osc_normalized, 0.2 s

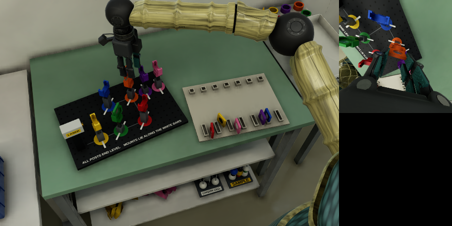R 859 87 988, -1 -1 -100, 67 -74 0, 40. Camera 82 354 1849, 51 -27 -81, -49 -87 -1

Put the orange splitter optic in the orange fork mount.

[-0.005, -0.005, 0.006, 0.000, 0.000, 0.000, 0.35]
